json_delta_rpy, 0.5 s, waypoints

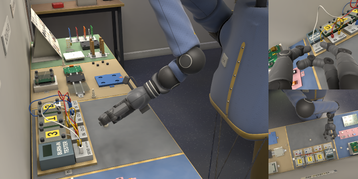R 668 154 149, 85 -3 -53, -28 -88 -39, 0, tips 0 -18 170, 15 31 178, -15 -25 119. Base. Camera 722 1133 720, -15 -89 -42, -98 18 -4

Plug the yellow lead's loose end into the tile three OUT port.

{"arm": {"position": {"x": -45.1, "y": -4.5, "z": 60.9}, "rotation": {"roll": 0.5, "pitch": 0.1, "yaw": 6.7}, "thumb": {"thumb_x": 0.0, "thumb_y": -0.6, "thumb_z": -0.2}, "index": {"index_x": 0.0, "index_y": 0.5, "index_z": 0.4}, "middle": {"middle_x": 0.0, "middle_y": -0.2, "middle_z": -0.5}}}
